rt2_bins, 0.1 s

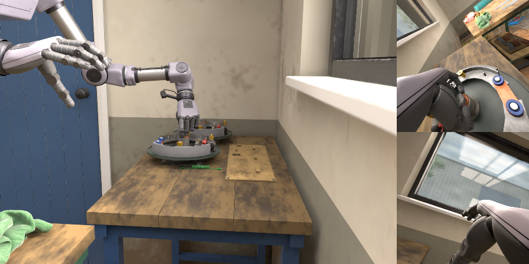R 379 -256 309, 70 26 -67, 71 -17 68, 96, tips 15 -12 123, 26 105 124, 5 106 125, -16 106 122, -40 102 103. L 473 349 80, -1 1 -100, -26 97 1, 16, tips 18 -25 108, 23 -68 109, 5 -45 63, -12 -43 56, -28 -40 51. Base. Camera 670 -926 346, -11 98 -19, 99 11 0

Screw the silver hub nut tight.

0 128 128 128 128 128 128 0 128 128 128 128 128 128 128 128 128 128 128 128 128 128 128 128 128 128 127 127 119 252 128 128 128 128 128 128 128 128 128 128 128 128 128 128 128 128 128 128
